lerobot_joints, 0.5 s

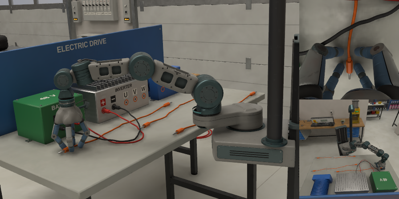R joints -36 14 57 46 -2 77 -92, 679 305 868, 0 1 -100, -44 90 1, 41, tips 0 -30 157, 30 0 157, 0 30 157, -30 0 157. Torso joints 531. Base. Camera -110 1549 1431, 33 -90 -27, -94 -33 -6
{"j1.pos": -36.2, "j2.pos": 13.6, "j3.pos": 56.7, "j4.pos": 45.7, "j5.pos": -1.8, "j6.pos": 77.5, "j7.pos": -91.8, "grip.pos": 26, "thumb_x.pos": 0.0, "thumb_y.pos": -29.9, "thumb_z.pos": 157.1, "index_x.pos": 30.2, "index_y.pos": 0.0, "index_z.pos": 157.2, "middle_x.pos": 0.0, "middle_y.pos": 30.0, "middle_z.pos": 157.2, "ring_x.pos": -30.1, "ring_y.pos": 0.0, "ring_z.pos": 157.3, "t1.pos": 530.5, "forward.pos": 0.0, "left.pos": 0.0, "turn_left.pos": 0.0}

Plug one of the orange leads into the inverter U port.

{"j1.pos": -36.5, "j2.pos": 14.2, "j3.pos": 56.0, "j4.pos": 47.1, "j5.pos": -1.7, "j6.pos": 76.7, "j7.pos": -92.0, "grip.pos": 13, "thumb_x.pos": 0.0, "thumb_y.pos": -17.4, "thumb_z.pos": 157.7, "index_x.pos": 19.2, "index_y.pos": 0.0, "index_z.pos": 157.2, "middle_x.pos": 0.0, "middle_y.pos": 19.0, "middle_z.pos": 157.2, "ring_x.pos": -18.1, "ring_y.pos": 0.0, "ring_z.pos": 157.3, "t1.pos": 530.5, "forward.pos": -0.1, "left.pos": 0.0, "turn_left.pos": 0.0}
